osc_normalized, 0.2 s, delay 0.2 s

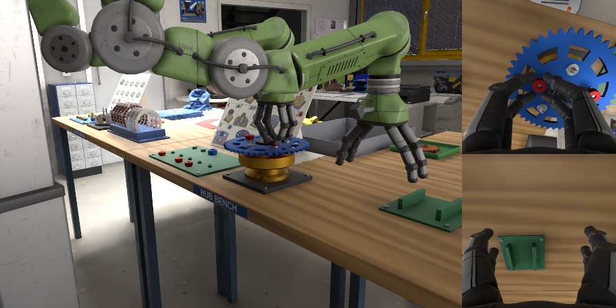R 459 -403 960, 0 -1 -100, 16 99 -1, 126, tips 19 -81 143, 18 80 143, -18 81 143, -18 -81 143. L 495 -114 979, 0 0 -100, -3 100 0, 10, tips 19 13 147, 18 -13 147, -18 -13 146, -18 11 146. Base. Camera -272 -695 1183, 70 67 -25, 69 -72 -3

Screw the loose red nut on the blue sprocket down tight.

[0.000, 0.002, 0.001, 0.000, 0.000, 0.000, -1.00, 0.000, 0.000, 0.000, 0.000, 0.000, 0.000, 0.000, 0.000, 0.000, 0.000, 0.000, 0.000, 0.001, 0.002, 0.000, -0.005, -0.008, 0.673, 0.83, 0.000, 0.000, 0.000, 0.000, 0.000, 0.000, 0.000, 0.000, 0.000, 0.000, 0.000, 0.000, 0.000, 0.000, 0.000]
